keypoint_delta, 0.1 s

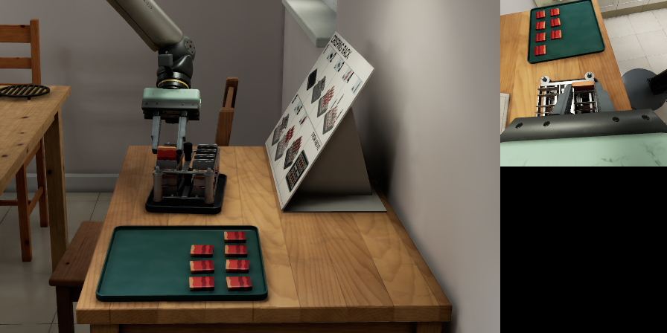R -151 449 1467, -2 71 -71, -100 0 4, 37. Base. Camera 564, 1 31 95, 100 -2 0

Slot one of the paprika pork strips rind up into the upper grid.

R500502500505501500496501500 B500500500
